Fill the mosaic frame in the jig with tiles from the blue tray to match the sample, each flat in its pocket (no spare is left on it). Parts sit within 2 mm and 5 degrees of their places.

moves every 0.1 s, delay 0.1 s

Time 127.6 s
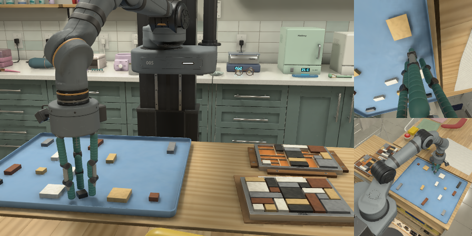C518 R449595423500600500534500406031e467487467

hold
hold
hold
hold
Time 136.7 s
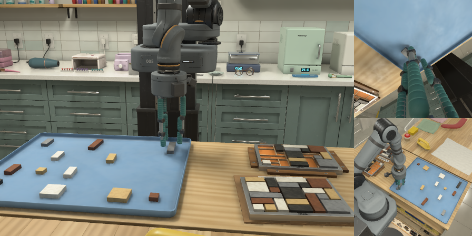C518 R496592492500600500400500510045e502461506

R500507500
R500504500
hold
hold
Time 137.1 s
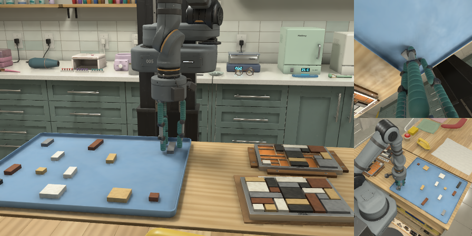C518 R496595492500600500400500510045e501464504

R500500500500500500460
R500500500500500500460
R500500500500500500460
R500500501500500500461
hold
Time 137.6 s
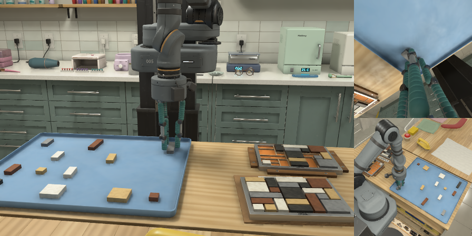C518 R496595492500600500400500510032e501463504

hold
hold
hold
hold
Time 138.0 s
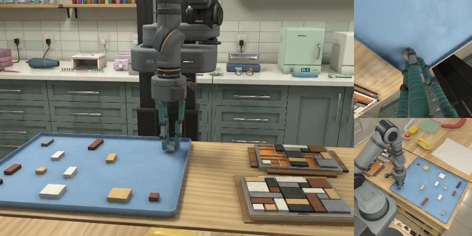C518 R496595492500600500400500510031e501463504

hold
R500495500
R501489499500499500500
R504483499500494500500
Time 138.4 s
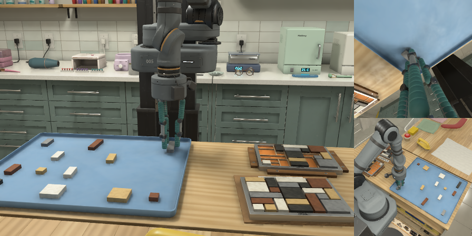C518 R496593492500600500400500510031e501463505

R508479498500489500500
R517480495500485500500
R525484492501483500500
R531490491501482500500
